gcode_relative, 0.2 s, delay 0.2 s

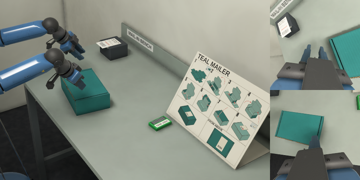R 479 -113 144, 48 30 -82, 45 -89 -6, 0. L 546 188 130, 60 11 -79, -36 -84 -39, 30. Base. Camera 201 -1545 1055, 28 79 -54, 94 -33 1

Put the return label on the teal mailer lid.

T1 G91 G1 X19.7 Y-7.6 Z-1.2 A-0.2 B5.9 C5.8 S1.4
T2 G91 G1 X17.7 Y27.5 Z-0.2 A5.7 B0.2 C-6.0 S30.3
